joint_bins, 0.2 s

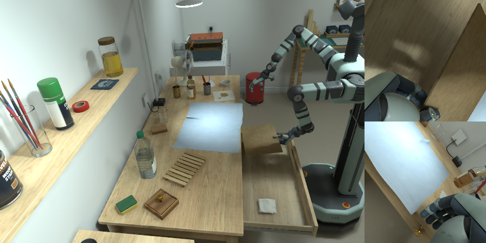R joints 133 41 14 110 17 12 -40, 527 -301 893, -1 -1 -100, 100 8 -1, 51, tips 12 8 104, 18 71 106, 3 71 105, -10 72 102. L joints 94 6 3 124 -32 87 133, 444 186 816, 99 -7 8, -9 -14 99, 0, tips 14 -33 103, 18 -43 103, 6 -43 105, -10 -40 101. Torso joints 727. Base. Camera 668 1568 1858, 20 -81 -54, -98 -17 -10

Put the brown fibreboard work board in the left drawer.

128 128 128 128 128 128 128 163 128 128 128 128 128 128 128 128 128 128 128 128 118 152 141 118 134 107 109 0 128 128 128 128 128 128 128 128 128 128 128 128 128 128 128 128
